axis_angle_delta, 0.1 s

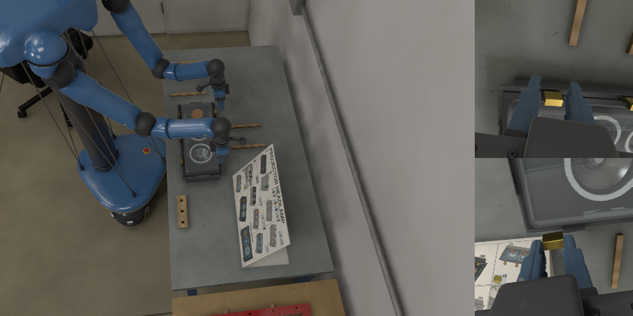R 667 -131 151, 0 0 -100, -49 87 0, 23. L 566 151 126, 15 -8 -99, 42 -90 14, 31. Base. Camera 934 -941 1587, -12 50 -86, 95 32 6

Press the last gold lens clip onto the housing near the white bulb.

right position: -0.2 2.5 -1.0; rotation: -0.01 0.00 -1.00 3.3; gripper: 0.0
left position: -3.2 3.7 -0.1; rotation: 0.62 -0.79 0.02 4.2
base: 0.0 0.0 0.0
